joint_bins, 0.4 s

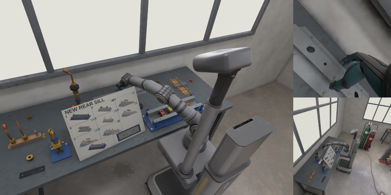R joints -34 58 -21 52 2 38 27, 658 238 40, 0 0 -100, 100 0 0, 60, tips 13 3 105, 20 75 106, 6 75 105. Torso joints 455. Base. Camera -344 614 960, 63 -39 -67, -47 -88 7

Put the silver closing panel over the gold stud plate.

127 131 126 130 127 123 131 190 128 128 128 128 128 128 128 128 128 128 128 128 128
